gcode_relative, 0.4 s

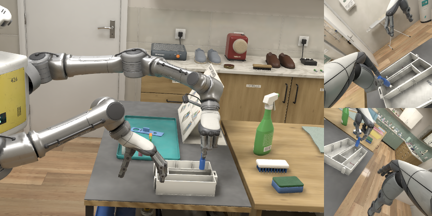R 711 -64 134, 2 1 -100, 93 37 2, 104, tips 9 -10 133, 25 112 135, 7 113 135, -11 113 131. L 826 188 129, 2 -4 -100, -43 90 -5, 0, tips 17 -38 133, 18 -61 135, 7 -48 68, -11 -46 60. Base. Camera 1210 -1120 760, -37 87 -33, 91 41 6

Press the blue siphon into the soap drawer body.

T1 G91 G1 X-0.3 Y0.3 Z0.2
T2 G91 G1 X0.1 Y-0.3 Z-3.4 A0.0 B0.0 C0.0 S0.3
T2 M100 (thumb) 1.0 -0.1 0.0
